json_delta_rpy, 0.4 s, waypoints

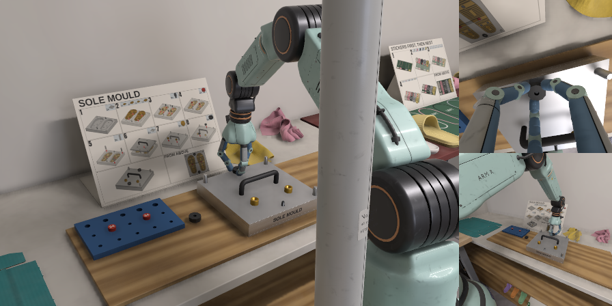R 586 -145 69, 2 0 -100, -73 -69 -1, 25, tips 0 -19 146, 20 7 146, -19 9 146. Base. Camera -297 527 657, 73 -53 -44, -58 -82 3

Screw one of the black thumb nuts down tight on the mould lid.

{"arm": {"position": {"x": -1.4, "y": -1.0, "z": 0.8}, "rotation": {"roll": 0.0, "pitch": 0.0, "yaw": -3.5}, "grip": 0.02, "thumb": {"thumb_x": 1.0, "thumb_y": 14.1, "thumb_z": -6.3}, "index": {"index_x": -26.9, "index_y": -1.7, "index_z": -12.6}, "middle": {"middle_x": 14.2, "middle_y": -5.9, "middle_z": -4.9}}, "base": {"forward": 0.1, "left": 0.4, "turn_left": 0.0}}
